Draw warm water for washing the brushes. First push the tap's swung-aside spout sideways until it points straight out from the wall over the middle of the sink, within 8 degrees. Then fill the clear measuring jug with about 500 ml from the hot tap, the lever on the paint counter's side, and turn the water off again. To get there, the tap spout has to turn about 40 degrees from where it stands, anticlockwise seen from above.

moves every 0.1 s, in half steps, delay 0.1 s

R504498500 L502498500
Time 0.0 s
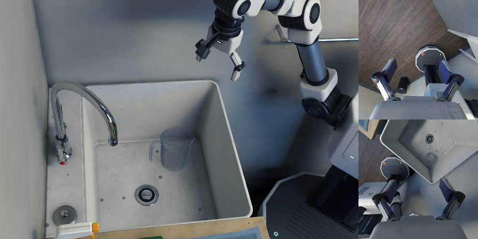C551 R545711464500600500419500559096e601692506 L672756330500600500419500559096e719693393

R504492500 L502494500
R504480502e498484496 L504482502e498484496
R504464502e498466498 L504466502e498466496
R504450502e498454494 L504450502e498456496
R504442502e495458486 L504442502e498458496
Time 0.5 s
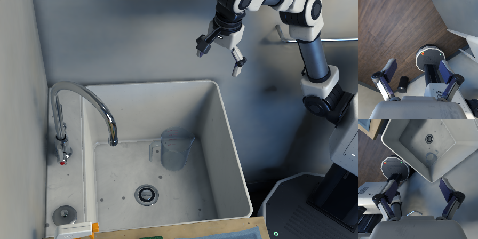C551 R545706464500600500419500559096e601689506 L672751330500600500419500559096e719689393

R502448500e495458488 L502448500e498460496
R502454500e498458494 L502454500e498458496
R504456500e498458496 L502458500e498460496
R504456500e498458496 L502458502e498460496
R504460500e498456498 L504460502e498460496
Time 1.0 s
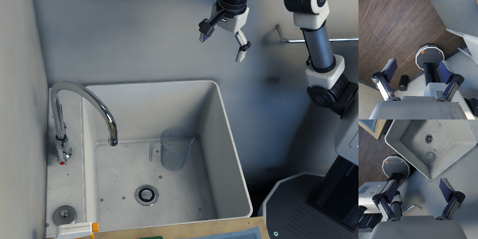C551 R544694464500600500419500559096e601677505 L672738330500600500419500559096e719678393

R504472502e498460506 L504472500e498462494
hold
hold
R502498500
hold
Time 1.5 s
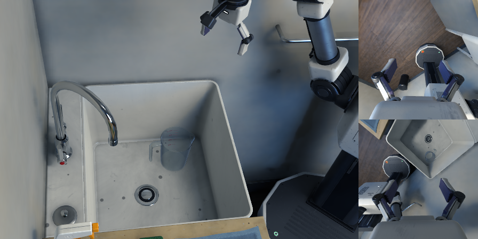C551 R545689464500600500419500559096e601670507 L672734330500600500419500559096e719670393

hold
R493510488498506506460
R478524472495514512460
R465540456493522519460
R456548447492528523462
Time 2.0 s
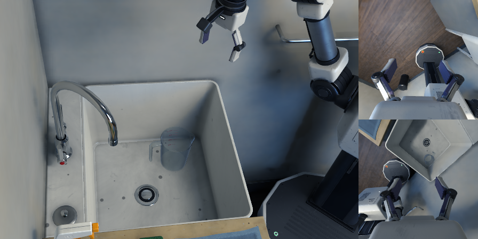C551 R541693460495600498423497564068e601670506 L672734330500600500419500559096e719670393

R452554443490530525500
R452552443490530525500
R452552443490528525500
R452552443490528525500
R452552443488528527500
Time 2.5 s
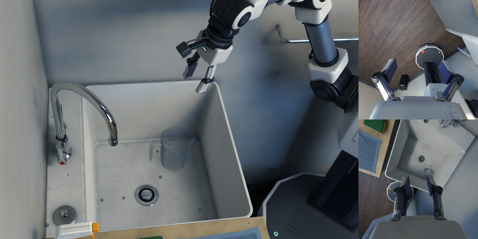C551 R528707446474596495444489582043e599671502 L672734330500600500419500559096e719670393

R450552443488530527500
R450552443490530527500
R452552443490530525500
R452552443490528525500
R452552443490528525500
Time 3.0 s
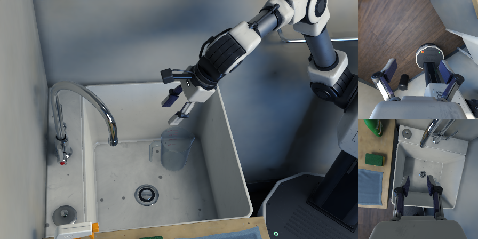C551 R514721431453588497470487595043e596673491 L672734330500600500419500559096e719670393

R452552445490528527500
R452552445490530527500
R452552445490530527500
R452552443490528525500 L502498502
R452552443490528525500
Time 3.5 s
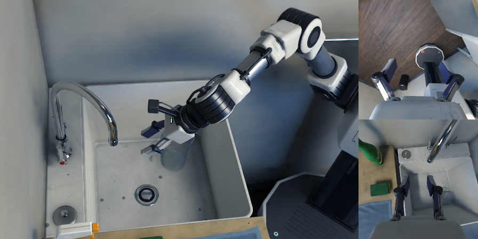C551 R501735417435576505498491600043e591682473 L672734330500600500419500559096e719670393

R452550447490528525500
R463540457492522523500
R474528468493516517500
R489514485497508510500
R498504496
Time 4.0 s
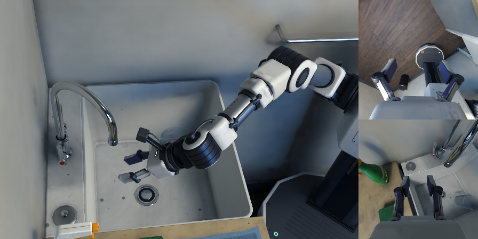C551 R491746405425565515519499598043e586697455 L672734330500600500419500559096e719670393

R502498502498500502500
hold
hold
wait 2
R504496504
hold
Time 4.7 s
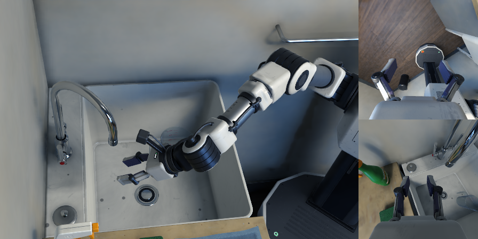C551 R491746405425564514519500598043e586698454 L672734330500600500419500559096e719670393

R504496504
hold
hold
R485496511502500504500
R463496521502500506500
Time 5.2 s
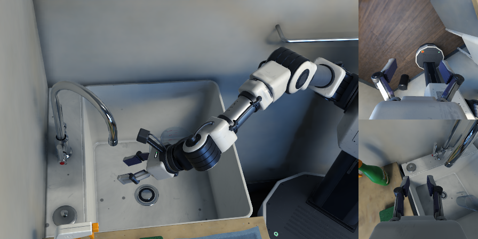C551 R491746405424564514519500598043e586698454 L672734330500600500419500559096e719670393

R440498530501500508500
R432496535501500510500
R441496544503500510500
R461496549501500508500
R490494551500500506500
